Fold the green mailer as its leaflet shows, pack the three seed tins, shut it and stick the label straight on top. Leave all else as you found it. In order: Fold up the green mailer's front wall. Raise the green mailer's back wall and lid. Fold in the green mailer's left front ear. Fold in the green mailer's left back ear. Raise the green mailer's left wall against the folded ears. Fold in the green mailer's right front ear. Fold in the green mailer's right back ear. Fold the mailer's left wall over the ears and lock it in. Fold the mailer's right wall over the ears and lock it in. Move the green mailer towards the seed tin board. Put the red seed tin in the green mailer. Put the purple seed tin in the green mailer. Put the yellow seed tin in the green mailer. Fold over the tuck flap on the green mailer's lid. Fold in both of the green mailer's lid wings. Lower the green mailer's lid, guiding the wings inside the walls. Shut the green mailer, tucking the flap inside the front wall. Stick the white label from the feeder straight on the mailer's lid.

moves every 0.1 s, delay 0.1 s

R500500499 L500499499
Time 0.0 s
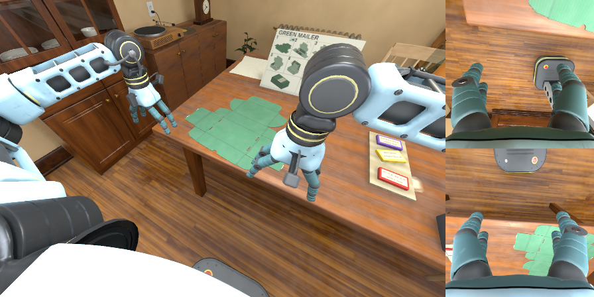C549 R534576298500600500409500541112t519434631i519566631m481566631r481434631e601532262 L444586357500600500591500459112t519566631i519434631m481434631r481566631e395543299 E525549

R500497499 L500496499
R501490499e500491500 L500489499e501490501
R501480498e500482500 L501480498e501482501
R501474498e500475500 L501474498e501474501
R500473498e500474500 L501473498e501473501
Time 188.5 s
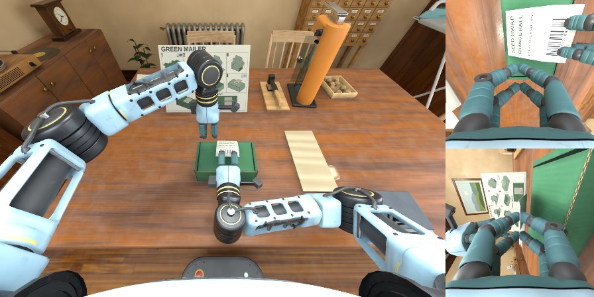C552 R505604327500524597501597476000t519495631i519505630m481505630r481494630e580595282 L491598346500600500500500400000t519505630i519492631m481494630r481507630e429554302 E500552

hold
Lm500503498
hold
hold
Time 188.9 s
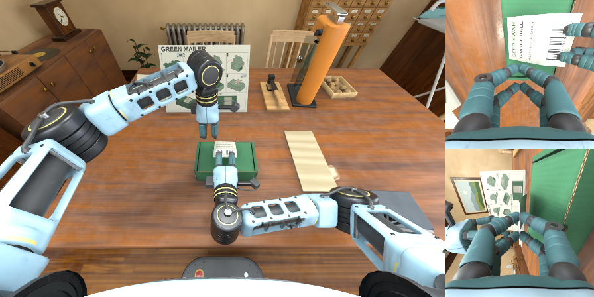C552 R504604327500524597501597476000t519495631i519505630m481505630r481494630e579596282 L490598346500600500500500400000t519505630i519492631m481494630r481507630e429554302 E500552

R500499499 Lm500503499
L501500499
hold
hold
L500499499
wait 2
R500504499496500500500 L513508499e511500502
R500509500492500500500 L526518500e522502503
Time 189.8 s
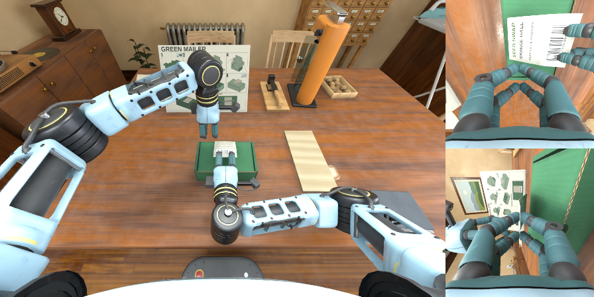C552 R504604327500524597501597476000t519495631i519505630m481505630r481494630e579596283 L491598346500600500500500400000t519505630i519492631m481493630r481507630e429554302 E500552

R500513500489500500500 L533524500e529507503
R501514499488500500500 L531525500501499500500e528510502
R501512498488500500500t500514493r500522487 L523523499e520510500
R500509498488500500500 L515521499i500503498
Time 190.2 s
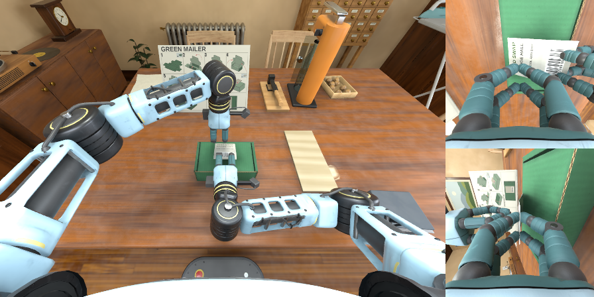C552 R503608327500534594501594466000t519495631i519505630m481505630r481494630e579596282 L500605347500600499500499400000t519505630i519492631m481493630r481507630e437556303 E500552

R499506499489500500500 L507519498m500504498
R499505499489500501500 L502517499
L500514499i500503499m500504499
R500502498496500500500 L500511499m500504499
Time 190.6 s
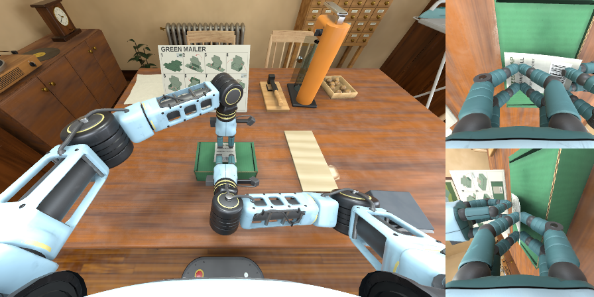C552 R504611327500547588501588453000t519495631i519505630m481505630r481494630e579597281 L504612347500600500501500400000t519505630i519491630m481494630r481507630e440559303 E500552

L500509499
R500499499499500500500t500511495i500485492m500484491r500517491 L500507499
R500497499497500500500t500504498i500495497m500494497r500506497 L500508499t500494497i500510496m500511495r500489495
R500496500494500500500t500499500i500501500m500501500r500499500 Lt500483490i500526484m500526483r500473483
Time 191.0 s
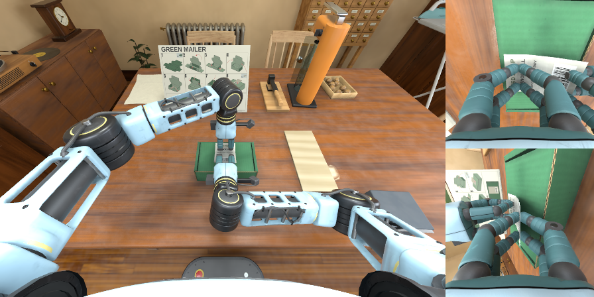C552 R504612327500550587501587450000t519494631i519505630m481505630r481494630e579597282 L504615347500600501501501400000t519505630i519492630m481494630r481507630e441560303 E500552

R500495500492500500500t500497500i500503500m500503500r500497500 Lt500474482i500537471m500537469r500462469
R500494500492500500500t500495500i500504500m500505500r500495500 Lt500474482i500537470m500538468r500461468
Rt500490500i500509500m500510500r500491500 Li500537471m500537469r500462469
Rt500492500m500510499r500493500 Lm500537469
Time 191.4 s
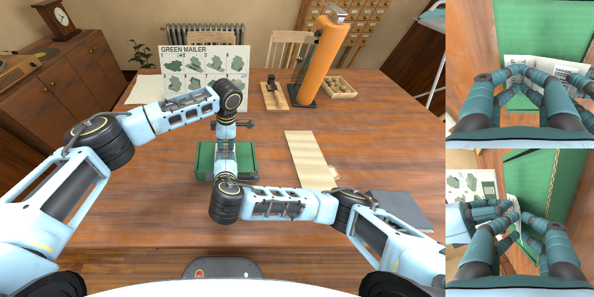C552 R504611327500557582501582443001t519491631i519509630m481509631r481491631e578596283 L504615347500600501501501400000t519503629i519493629m481496629r481505629e441560303 E500552

Rt500495500i500505500m500508499
Rt500499500m500505499 Lm500538469r500461469
Li500538471
hold
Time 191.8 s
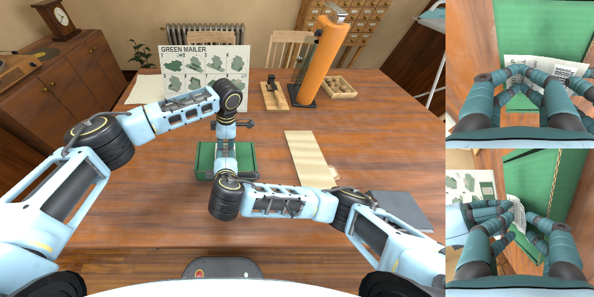C552 R504611328500558581501581442016t519484631i519516631m481519631r481485631e578596283 L504615347500600501501501400000t519502629i519493629m481496629r481505629e441560303 E500552

Rt500493500i500507500m500507499r500493500
Rt500491500i500509500m500510499r500490500 Lt500480487i500531478m500532476r500467476
Rm500510499 Lt500485492i500523486m500524485r500474485
Rm500508499 Lt500492495i500515492m500516491r500483491
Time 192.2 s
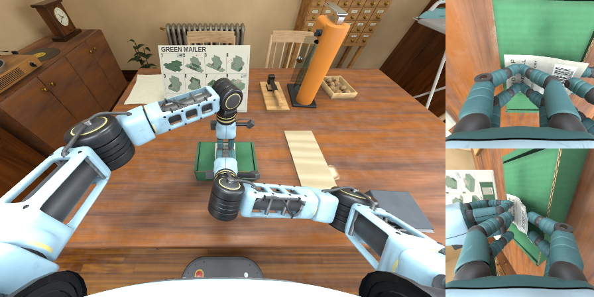C552 R504610328500558581501581442025t519479631i519520631m481524631r481480631e578596283 L504615347500600501501501400000t519503629i519493629m481496629r481505630e441560303 E500552

R500499498499499500500 Lt500498499i500505498m500506497r500493497
Rm500504500 Lt500496498i500508497m500509496r500490496
Rm500497501 Lt500484491i500523486m500525484r500474484
Rm500495501 Lt500475483i500536472m500537470r500463470
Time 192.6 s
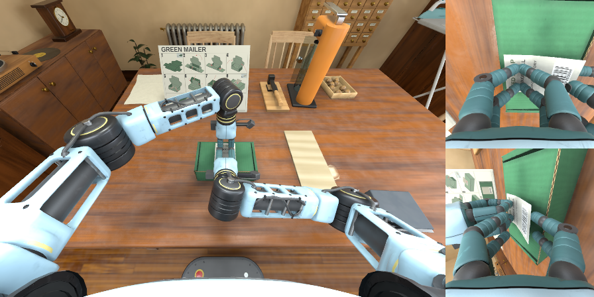C552 R504610327500559581501581441033t519475631i519524631m481531630r481475631e578596283 L504615347500600501501501400000t519504630i519493629m481495630r481506630e441560304 E500552

Rm500495501 Lt500474482i500537470m500538468r500461468
Lt500475483i500537471m500537469
R500500498 Lm500537469
R500498485m500499500 Lt500475483
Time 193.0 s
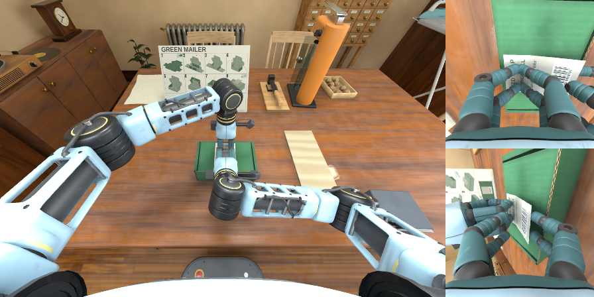C552 R504610328500559581501581441034t519475631i519525631m481526631r481475631e578596283 L504615347500600501501501400000t519503629i519493629m481496629r481505630e441560304 E500552

R502495472500501500500t500497500i500504500m500502500r500497500 L499505499m500538469
R513492470497504501500 L499499499r500461469
R528490478493508501500 L499493496t500477485i500534474m500535472r500464472
R545489490490511502500 L499491484t500483489i500527482m500528480r500471480
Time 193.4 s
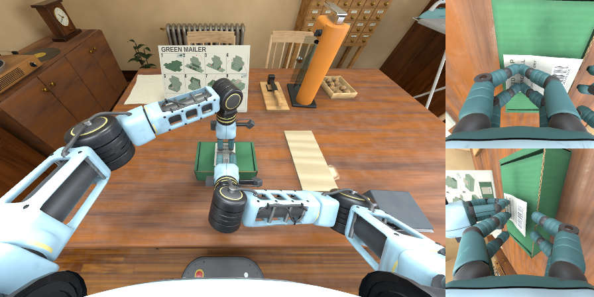C552 R505609321500559581500581441038t519473631i519527631m481527631r481473631e578597282 L504615347500600501501501400000t519502629i519493629m481496629r481505630e441560304 E500552

R557488498489512502500m500501500 L500492472t500489494i500519490m500520488r500479488
R564489506489512502500e541494482 L500500473t500496498i500509495m500511494r500488494
R565489514489512501500e542490482 L500507483t500502501i500499500m500501499r500498499
R565491519489512501500e540487482 L500511492m500501499
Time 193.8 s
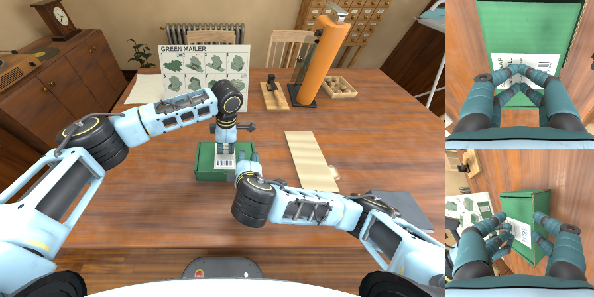C552 R522605319508569572490573432040t519472631i519528631m481528631r481472631e588596277 L504613340500600501501501400000t519503629i519493629m481496630r481506630e437561303 E500552

R563492521489513501500 L499511497t500501500
R555493518489513501500 L499500497
R544494515490512501500 L499493494t500490494i500516491m500517490r500483490
R527496509493508501500 L499491482t500479487i500530479m500531477r500469477
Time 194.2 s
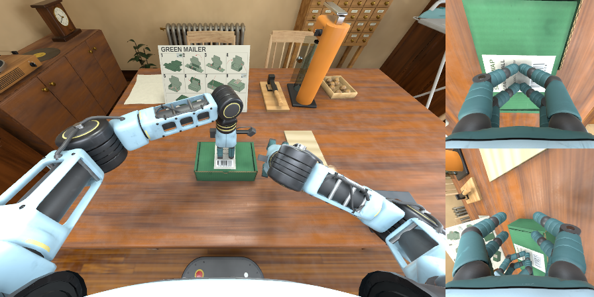C552 R544603325516578560479562425040t519472631i519528631m481528631r481472631e601592272 L504615339500600501501501400000t519506630i519491630m481494630r481507630e436562303 E500552

L499492471t500475482i500536471m500537468r500463468e488497499
R503498499 L499499472t500503503i500497503m500498502r500502502
L499505482t500503503i500497503r500501502
L499510492t500502503i500498503m500499502
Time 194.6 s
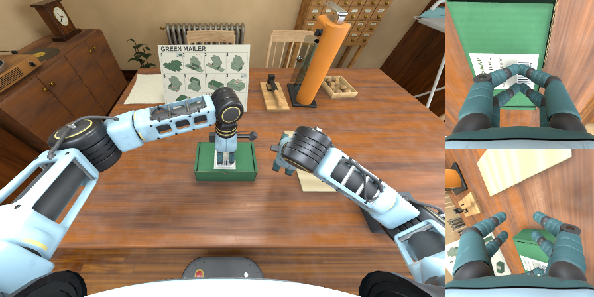C552 R551602327519582554473557423040t519472631i519528631m481528631r481472631e603590271 L504613331500600501501501400000t519503628i519493629m481495629r481505629e433561302 E500552

L500511497i500502501m500501501
L499508498t500499500i500504500m500502500r500498500
L499504498t500497498i500505498m500504498r500495497
L499493498t500485492i500521488m500521488r500478487
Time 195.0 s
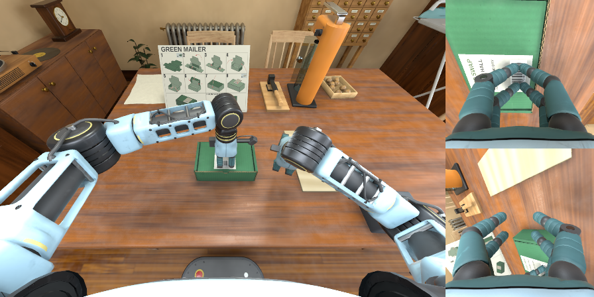C552 R551602328519582554473557423040t519472631i519528631m481528631r481472631e603590271 L504615330500600501501501400000t519506631i519491631m481493631r481507631e432562302 E500552

L497479498t500481489i500527483m500528482r500472482
L490461499t500491494i500517490m500517490r500483490
L479452497t500510500i500496499m500495499r500505499
L462457496t500521501i500481501m500479501r500521501
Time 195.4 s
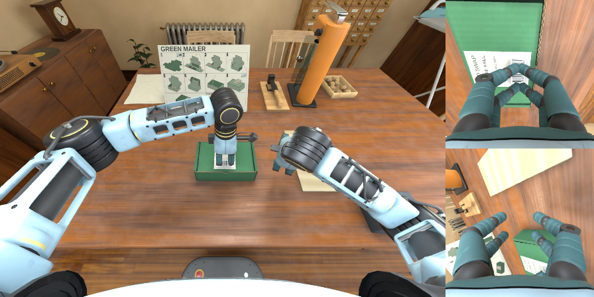C552 R551602327519582554473557423040t519472631i519528631m481528631r481472631e603590271 L503610329500600501501501400000t519503630i519493630m481495630r481505630e431560302 E500552

L447468495t500522502i500478502m500478501r500522501
L437479495t500516501e448490483
L433485495
L433487494
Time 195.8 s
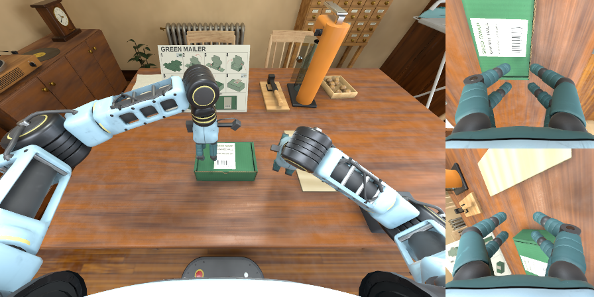C552 R551602327519582554473557423040t519472631i519528631m481528631r481472631e603590271 L488597328501600501501501400034t519525631i519476631m481476631r481524631e417556299 E500552

L435489494
L443491495
L454493495
L472495497
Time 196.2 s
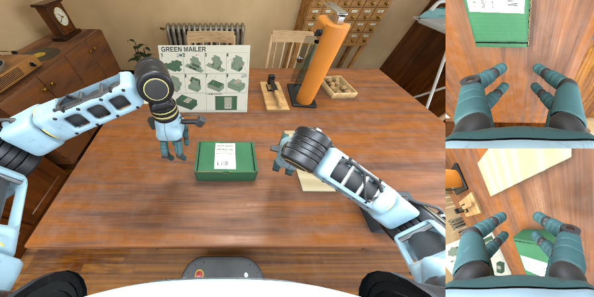C552 R551602328519582554473557423040t519472631i519528631m481528631r481472631e604590271 L466594326501600501501501400040t519528631i519472631m481472631r481528631e400554289 E500552

L486497498
hold
hold
hold
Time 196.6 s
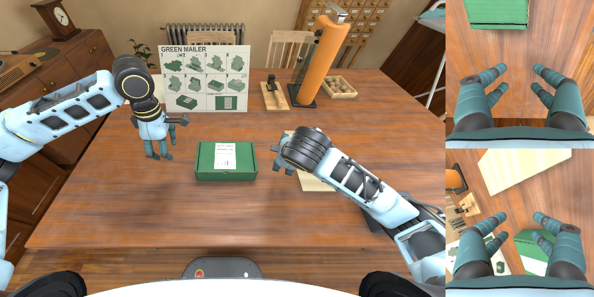C552 R551602328519582554473557423040t519472631i519528631m481528631r481472631e603590271 L459592325500600501501501400040t519528631i519472631m481472631r481528631e396554285 E500552

hold
hold
hold
hold
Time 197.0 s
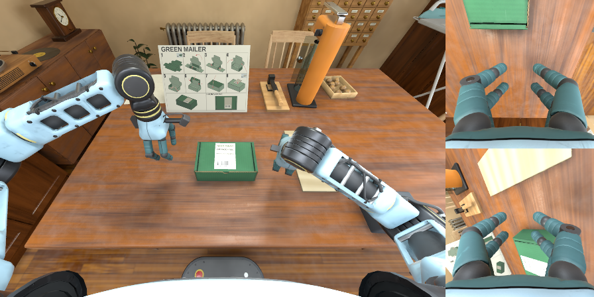C552 R551602328519582554473557423040t519472631i519528631m481528631r481472631e603590271 L459592325500600501501501400040t519528631i519472631m481472631r481528631e396554285 E500552

hold
hold
hold
hold
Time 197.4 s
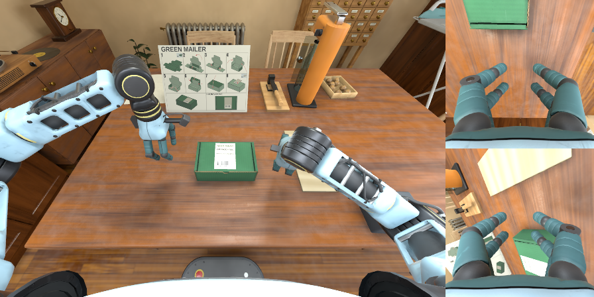C552 R551602328519582554473557423040t519472631i519528631m481528631r481472631e603590271 L459592325500600500501500400040t519528631i519472631m481472631r481528631e396554285 E500552

done
